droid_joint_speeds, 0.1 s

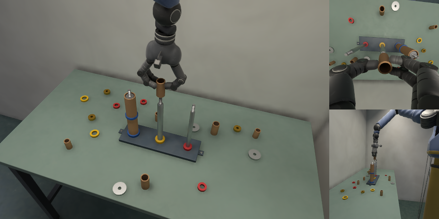R joints 38 132 -86 122 -40 11 57, 149 -797 320, 4 3 -100, 87 49 5, 22, tips 0 -24 158, 15 20 160, -15 21 160. Torso joints 847. Base. Camera -331 -358 859, 51 -49 -71, -68 -74 2

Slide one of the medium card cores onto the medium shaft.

[0.01, -0.15, -0.13, -0.06, 0.09, -0.11, 0.00, 0.95, 0.000, 0.000, 0.000, 0.000, 0.000, 0.000, 0.000, 0.000, 0.000, 0.001, 0.000, 0.000, 0.00]
